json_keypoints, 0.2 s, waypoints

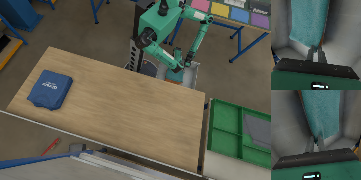R 319 90 718, 23 -53 -82, 32 -75 58, 14. L 464 154 716, 24 -53 -81, -32 75 -58, 14. Base. Camera 467 -921 2123, -18 33 -93, 77 64 8
{"right": {"points": [290.6, 153.4, 815.7, 313.1, 102.8, 707.9, 324.2, 77.2, 727.6]}, "left": {"points": [434.9, 217.6, 813.8, 458.5, 167.0, 706.2, 469.4, 141.7, 725.8]}, "base": [0.0, 0.0, 0.000]}

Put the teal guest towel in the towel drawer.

{"right": {"points": [290.6, 153.3, 817.9, 311.9, 107.0, 707.0, 326.1, 73.8, 732.4]}, "left": {"points": [435.3, 217.0, 816.2, 456.4, 171.5, 704.9, 471.1, 137.5, 730.7]}, "base": [0.0, 0.1, 0.000]}
